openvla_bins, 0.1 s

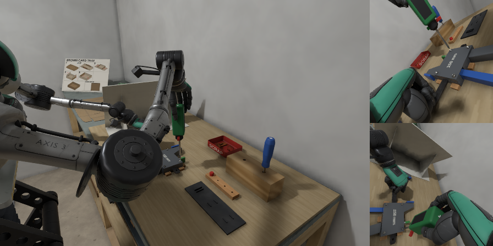R -29 -34 746, 9 91 41, 8 -42 91, 36, tips 17 21 124, 21 71 126, 4 72 126, -13 69 120, -27 66 109. L -133 100 937, 27 89 36, -96 21 20, 0, tips 21 -44 80, 17 -50 125, 7 -43 74, -10 -40 66, -23 -38 59. Base. Camera 508, 0 -92 -40

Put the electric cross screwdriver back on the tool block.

128 128 128 128 128 128 55 128 128 128 128 128 128 128 128 128 128 128 128 128 128 128 128 128 128 128 128 128 0 128 128 128 128 128 128 128 128 128 128 128 128 128 128 128 128 128 128
